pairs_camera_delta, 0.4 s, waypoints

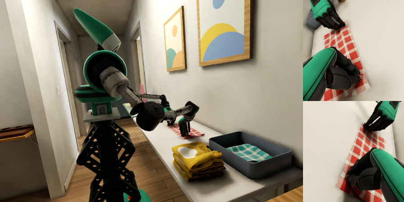R 210 217 960, 10 98 15, -23 -13 96, 0, tips 15 42 124, 22 52 126, 3 49 126, -12 47 122, -27 49 109. L 142 186 1191, 9 98 16, -35 -12 93, 0, tips 15 -41 125, 21 -53 126, 5 -49 127, -13 -47 122, -28 -49 109. Base. Camera 408, -9 -98 -16

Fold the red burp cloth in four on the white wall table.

R: position x=+1 y=+0 z=-3 rotation rx=-0.4 ry=+0.1 rz=+0.1 thumb thumb_x=+2 thumb_y=+2 thumb_z=-3 index index_x=-1 index_y=+3 index_z=-2 middle middle_x=+0 middle_y=+9 middle_z=-1 ring ring_x=+0 ring_y=+13 ring_z=+1 little little_x=-2 little_y=+15 little_z=+1 | L: position x=-1 y=-1 z=+3 rotation rx=-0.4 ry=-0.6 rz=+0.1 thumb thumb_x=+1 thumb_y=-3 thumb_z=-4 index index_x=+0 index_y=-3 index_z=-2 middle middle_x=-1 middle_y=-11 middle_z=+0 ring ring_x=+0 ring_y=-11 ring_z=+0 little little_x=-1 little_y=-13 little_z=+2 | base forward=+0 left=+0 turn_left=+0.0
